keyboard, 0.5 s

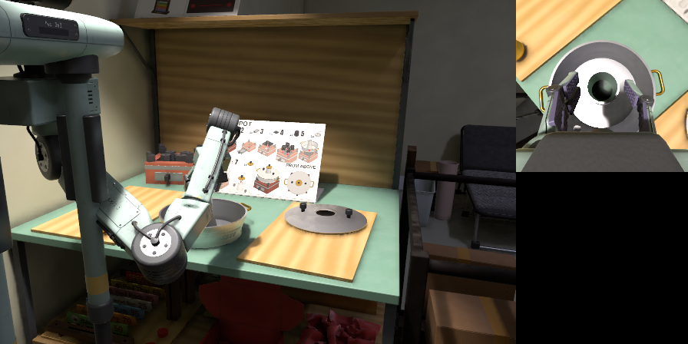R -154 346 1147, -28 82 50, 87 0 49, 74. Base. Camera 1242, 0 25 97, 100 -1 0

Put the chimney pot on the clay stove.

> f10 x35
